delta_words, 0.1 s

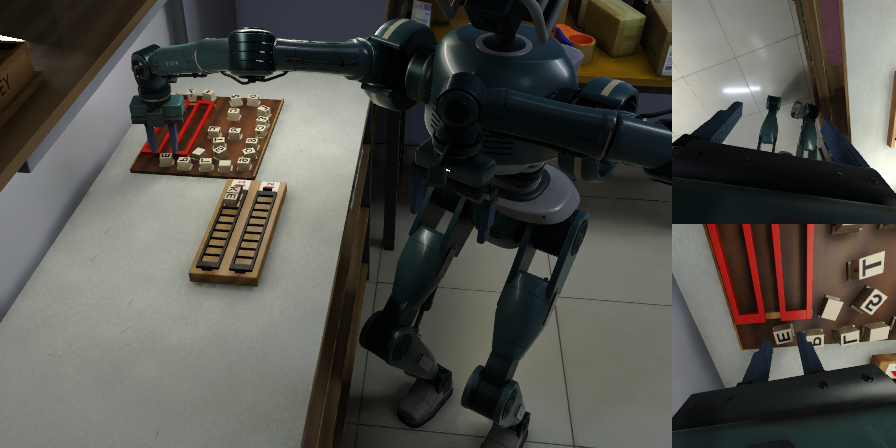R -400 914 1448, -1 100 0, 100 1 2, 35. L 166 721 924, 0 100 0, -79 0 62, 110. Base. Camera 1790, -1 62 79, 100 1 0

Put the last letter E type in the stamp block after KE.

R left 1 down 12 away 2 L right 0 B500500500
